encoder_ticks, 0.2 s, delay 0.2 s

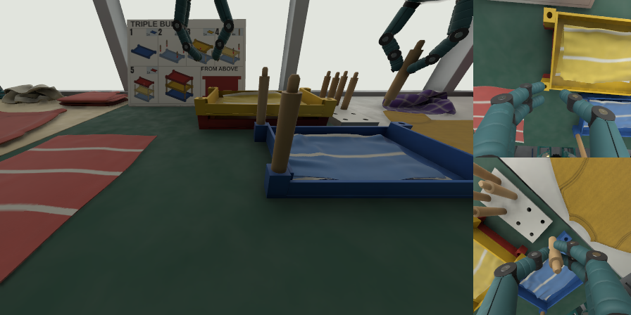R joints 100 80 -62 95 -83 96 -5, 531 -317 138, 1 0 -100, -70 -71 -1, 5, tips 0 -11 143, 12 10 144, -12 13 145. L joints 121 43 -78 72 -79 94 -34, 582 64 159, 0 0 -100, 0 -100 0, 22, tips 0 20 145, 12 -19 146, -12 -19 146. Torso joints 398. Base. Head 0 32. Camera 187 0 146, 85 0 -53, 0 -100 0
3183,2955,1340,3133,1105,3135,1986,5,0,-11,143,12,10,144,-12,13,145,3424,2535,1166,2869,1146,3116,1662,22,0,20,145,12,-19,146,-12,-19,146,398,0,0,2048,2049,2411

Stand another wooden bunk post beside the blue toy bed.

3176,3025,1326,3223,1126,3115,2009,0,0,13,129,12,-7,136,-12,-9,134,3427,2536,1167,2868,1146,3118,1661,22,0,20,146,12,-20,146,-12,-20,146,397,0,0,2048,2048,2411
